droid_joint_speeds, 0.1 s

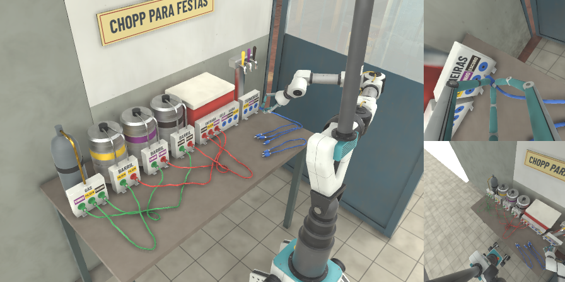R joints 98 80 -98 108 -116 47 37, 643 -387 863, 66 2 -75, -75 -1 -66, 12, tips 0 -17 198, 9 3 198, -10 3 198. Torso joints 267. Base. Camera -389 1072 1973, 56 -56 -61, -70 -71 1

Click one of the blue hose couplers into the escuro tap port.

[0.06, -0.01, -0.09, -0.05, 0.02, -0.05, -0.03, 1.00, 0.000, 0.000, 0.000, 0.000, 0.000, 0.000, 0.000, 0.000, 0.000, 0.001, 0.000, 0.000, 0.00]
